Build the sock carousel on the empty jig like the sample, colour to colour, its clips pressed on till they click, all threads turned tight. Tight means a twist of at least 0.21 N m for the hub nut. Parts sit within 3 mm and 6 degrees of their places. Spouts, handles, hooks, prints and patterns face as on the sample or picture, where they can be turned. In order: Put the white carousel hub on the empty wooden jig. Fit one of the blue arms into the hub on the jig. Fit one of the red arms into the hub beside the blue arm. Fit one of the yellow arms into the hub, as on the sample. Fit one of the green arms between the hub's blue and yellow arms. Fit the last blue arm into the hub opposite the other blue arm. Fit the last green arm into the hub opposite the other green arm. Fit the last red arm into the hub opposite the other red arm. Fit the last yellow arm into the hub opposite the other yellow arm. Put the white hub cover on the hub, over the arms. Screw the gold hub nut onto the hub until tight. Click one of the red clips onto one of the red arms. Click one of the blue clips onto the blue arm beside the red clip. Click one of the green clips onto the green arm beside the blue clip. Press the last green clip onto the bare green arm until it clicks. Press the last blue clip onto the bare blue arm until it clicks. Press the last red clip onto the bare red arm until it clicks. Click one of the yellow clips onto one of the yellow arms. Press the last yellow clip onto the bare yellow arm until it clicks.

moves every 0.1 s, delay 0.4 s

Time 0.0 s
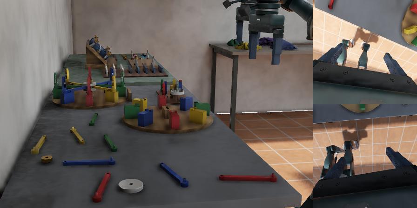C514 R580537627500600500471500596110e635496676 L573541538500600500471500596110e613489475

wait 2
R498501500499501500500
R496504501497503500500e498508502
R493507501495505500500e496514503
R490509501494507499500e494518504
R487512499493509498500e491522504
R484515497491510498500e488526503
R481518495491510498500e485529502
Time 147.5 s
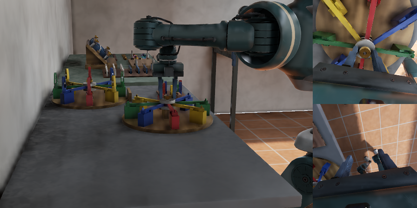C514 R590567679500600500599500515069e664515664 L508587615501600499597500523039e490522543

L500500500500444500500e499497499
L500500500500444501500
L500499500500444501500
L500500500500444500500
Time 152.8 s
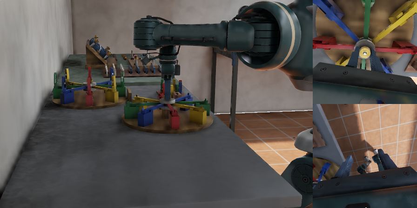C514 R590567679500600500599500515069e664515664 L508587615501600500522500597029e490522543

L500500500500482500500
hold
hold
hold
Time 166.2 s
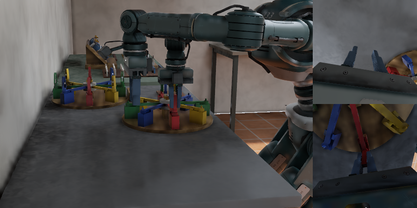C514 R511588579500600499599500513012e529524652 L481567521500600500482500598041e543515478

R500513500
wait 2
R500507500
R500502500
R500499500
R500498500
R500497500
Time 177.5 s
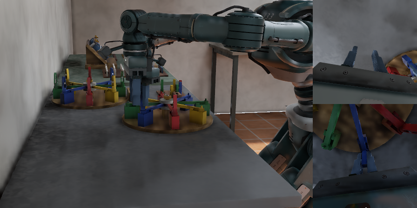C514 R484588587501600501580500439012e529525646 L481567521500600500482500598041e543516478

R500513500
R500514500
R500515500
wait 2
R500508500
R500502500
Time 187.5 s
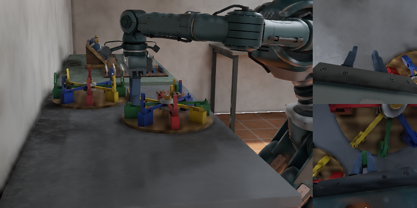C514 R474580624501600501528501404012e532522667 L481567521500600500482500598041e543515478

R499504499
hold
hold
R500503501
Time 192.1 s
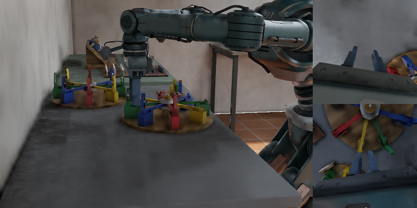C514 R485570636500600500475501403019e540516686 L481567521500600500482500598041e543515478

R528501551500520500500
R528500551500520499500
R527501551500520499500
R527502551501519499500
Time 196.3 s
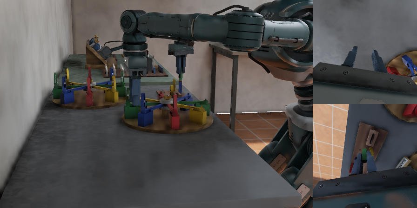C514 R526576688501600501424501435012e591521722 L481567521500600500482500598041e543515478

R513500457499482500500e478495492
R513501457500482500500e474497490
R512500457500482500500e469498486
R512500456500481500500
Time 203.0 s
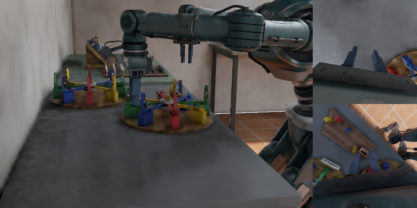C514 R530567697501600500589499455023e598521723 L481567521500600500482500598041e543515478

R496537512500486500500
R498527504500491500500
R499514500
R500505499500498500500
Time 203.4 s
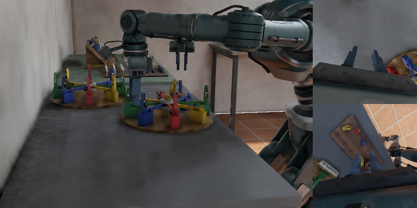C514 R528582715501600500599499483023e601522723 L481567521500600500482500598041e543515478

hold
hold
R500500500500497501500
R500500500500494501500
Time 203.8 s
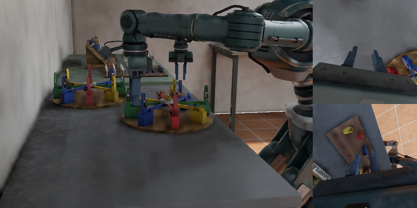C514 R527589716501600500600499491023e600523723 L481567521500600500482500598041e543515478

R500500500500489500500
R500501499500486500500
R500501499500484500500
R500501500501485500500
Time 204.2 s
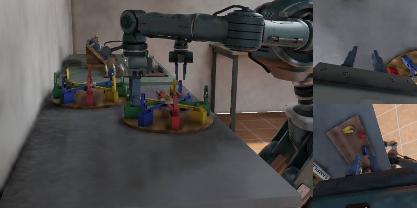C514 R527589716501600500600499496023e600523723 L481567521500600500482500598041e543515478

R500501500501488500500
R500502500500492500500
R500508500500496500500
R500516500
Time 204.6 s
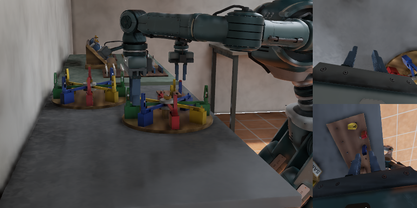C514 R527590716501600501599499517023e600523723 L481567521500600500482500598041e543515478

R499524500
R499526500499500500496
R500522500e494500500
R500515500
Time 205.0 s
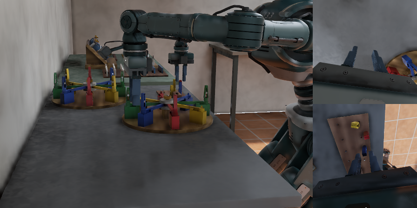C514 R527593716501600501597499525023e600524723 L481567521500600500482500598041e543515478

R500507500
hold
R500500500
R500500500500500500481
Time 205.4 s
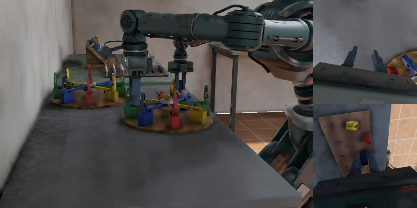C514 R527602716501600500597499525019e597524723 L481567521500600500482500598041e543515478

hold
hold
hold
hold
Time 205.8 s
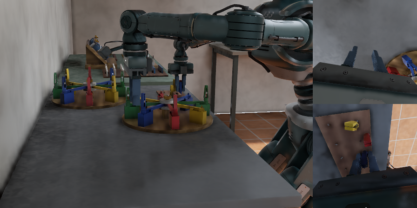C514 R527603716501600500597499525016e597525723 L481568521500600500482500598041e543515478

hold
R500489499500501500500
R500478498501504500500
R501465492501509500500
R502459484500513500500
R503461472500516500500
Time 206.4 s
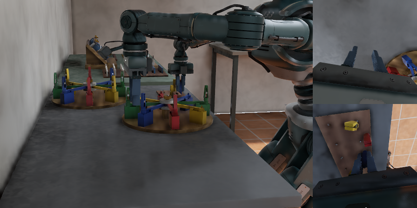C514 R527603716501600500597499525012e598524723 L481567521500600500482500598041e543515478

R503469461500517500500
R503480453500517500500
R503488449500517500500
R504494447500517499500
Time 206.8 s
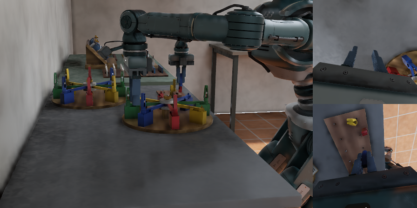C514 R527588711500600501599500511012e600522723 L481567521500600500482500598041e543515478

R504498446499517500500e475498495 Le501500500
R504500447499517500500e472497493
R503499447499517500500e468498491
R503500447499517500500
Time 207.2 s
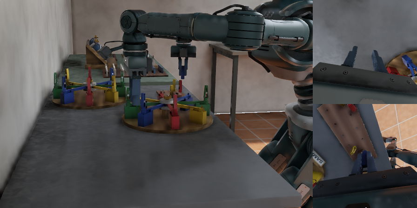C514 R528580691500600501599500486012e593523722 L481567521500600500482500598041e543515478

R503501447500517500500
R503502449500517500500
R503504453499516500500
R502509468499512500500
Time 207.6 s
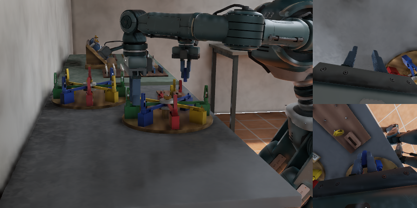C514 R529579668501600500593499463012e580522719 L481567521500600500482500598041e543515478

R501513483499507500500
R500510494
hold
hold
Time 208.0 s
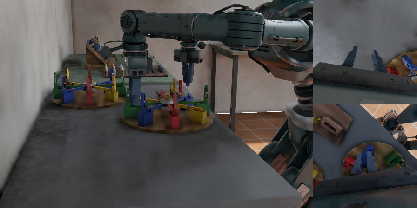C514 R529580650501600500583499444012e568523713 L481567521500600500482500598041e543515478

hold
R500502501
R500505501
R500507500e499500499
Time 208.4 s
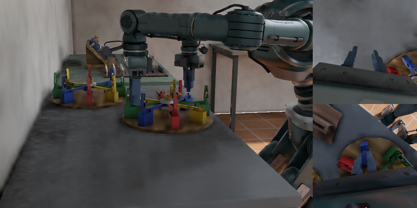C514 R529584645501600499580499439012e564525711 L481567521500600500482500598041e543515478

R499507500e498499498
R499507500
R500506500
hold
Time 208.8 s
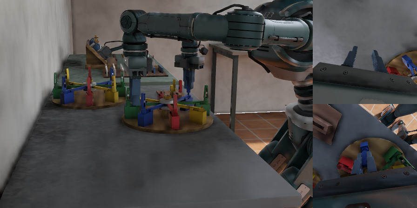C514 R529586645501600499580499440012e564525711 L481568521500600500482500598041e543515478

hold
hold
R500505500
R500508500
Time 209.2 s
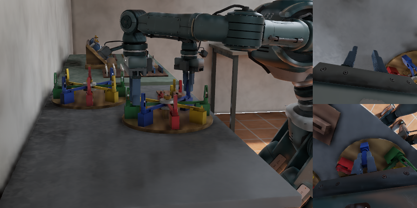C514 R529587645501600500580499440012e564525711 L481567521500600500482500598041e543515478

R500510500
R500512500
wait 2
R500506500
R500502500
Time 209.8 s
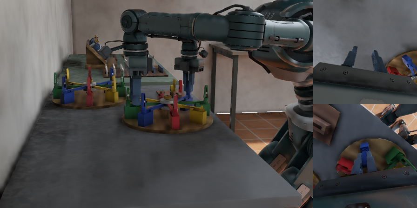C514 R529588645501600499580499440012e564525711 L481567521500600500482500598041e543515478

R500499500
R500498500
hold
R500498500
hold
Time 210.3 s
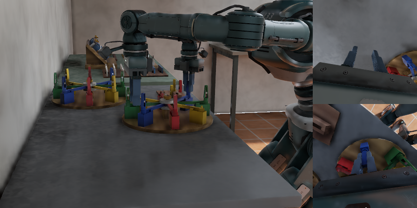C514 R529588645501600499580499440012e564525711 L481568521500600500482500598041e543515478

hold
R500501500
R500502500500500501511
hold
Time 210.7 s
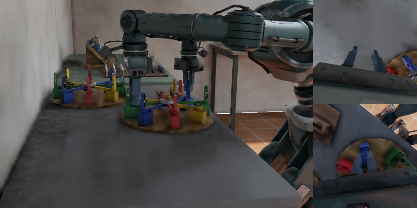C514 R529587645501600500580499440012e564525711 L481567521500600500482500598041e543515478

R500501500500500500500
hold
R500500500
hold
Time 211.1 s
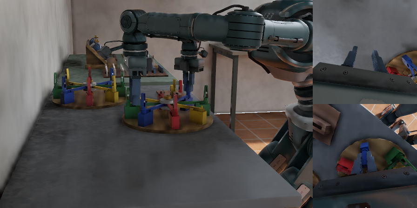C514 R529588645501600500580499440021e564525711 L481567521500600500482500598041e543515478

hold
R501490500
R501478500
R500465502500498500500
R500459506500495500500
R500466522500490500500
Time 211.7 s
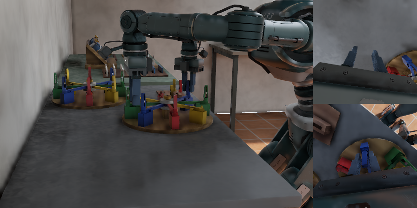C514 R529588645501600500580499440023e564525711 L481567521500600500482500598041e543515478

R499479540501486499500
R498492551501485499500
R497498553500484500500e541499518
R497500553500484500500
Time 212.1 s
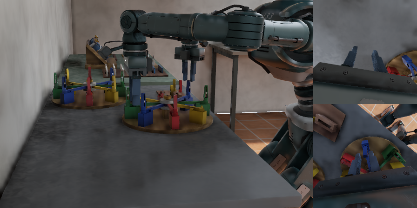C514 R529575646501600499581499442023e565521712 L481567521500600500482500598041e543515478

R497500553500484500500
R498500553500484500500
R498500553501484500500
R497500553501484500500
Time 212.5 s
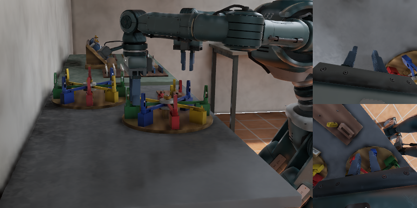C514 R529569668501600500593499463023e584520720 L481567521500600500482500598041e543515478

R497501552500484500500
R497503553500484500500
R497507552501484500500
R497514550501484500500
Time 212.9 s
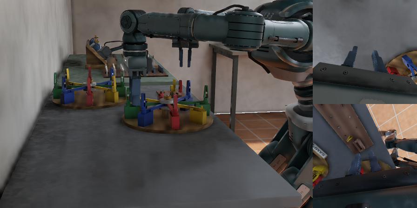C514 R529569688501600500598499482023e594521723 L481567521500600500482500598041e543515478

R497521546500484500500
R497531537500484500500
R497537525500485500500
R498534513500489500500
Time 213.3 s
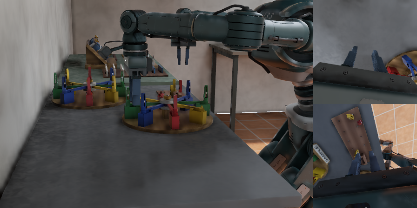C514 R528571712501600500600499507023e602521723 L481567521500600500482500598041e543515478

R499524505500493500500
R500513501
hold
hold
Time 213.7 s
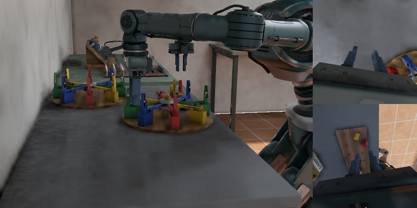C514 R528584727501600500596499529023e601523723 L481567521500600500482500598041e543515478

hold
hold
R500508500501502500500
R500517501501505500500
